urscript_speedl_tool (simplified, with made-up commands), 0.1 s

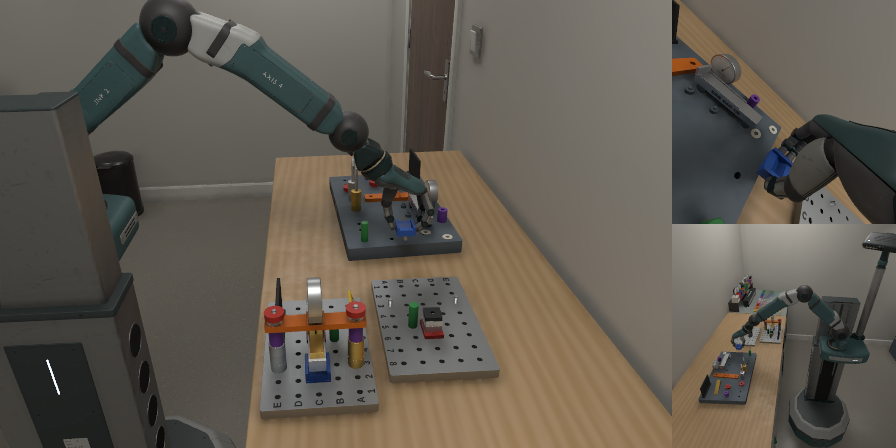R 134 511 976, 2 100 0, 100 -2 5, 33, tips 15 23 124, 21 70 125, 4 71 125. Base. Camera 596, -1 46 89, 100 2 0

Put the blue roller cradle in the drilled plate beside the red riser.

speedl(in_tool([0.000, 0.000, 0.000, 0.00, 0.00, 0.00]), a=5)
rq_move(207)
set_thumb([0.000, 0.000, 0.000])
set_index([0.000, 0.000, 0.000])
set_middle([0.000, 0.000, 0.000])
set_base([-0.269, 0.000, 0.01])
